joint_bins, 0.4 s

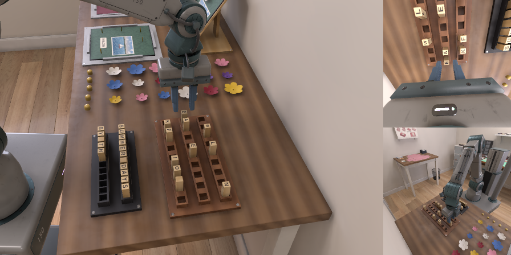R joints 1 17 27 105 -9 60 -71, 484 169 74, 0 -1 -100, -98 -19 0, 28. Torso joints 315. Camera 495 -490 611, 1 73 -68, 100 1 3

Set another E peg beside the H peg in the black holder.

126 135 126 135 123 115 132 65 128
